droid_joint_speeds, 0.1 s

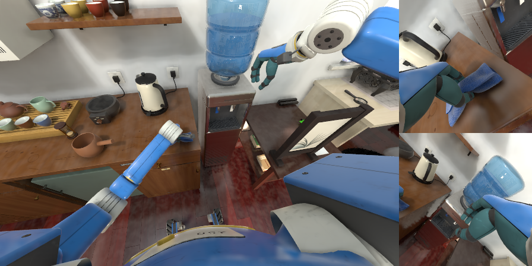R joints 36 98 -14 127 82 -68 43, 502 -303 1186, 10 1 -100, 99 10 10, 25, tips 15 27 124, 21 66 125, 4 67 125. L joints 29 12 -39 93 1 -81 48, 578 12 835, 0 0 -100, -100 0 0, 7, tips 16 -35 123, 21 -57 124, 4 -58 124. Torso joints 655. Base. Head -12 52. Camera 127 -17 1439, 61 -12 -78, -20 -98 0

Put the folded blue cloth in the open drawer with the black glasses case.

[0.00, 0.00, 0.00, 0.00, 0.00, 0.00, 0.00, 0.74, 0.000, 0.000, 0.000, 0.000, 0.000, 0.000, 0.000, 0.000, 0.000, 0.03, 0.01, 0.03, 0.07, 0.03, -0.08, -0.02, 0.94, -0.002, 0.021, 0.007, 0.003, -0.011, 0.001, 0.000, 0.000, 0.000, 0.000, 0.000, 0.000, 0.00, 0.00, 0.00]
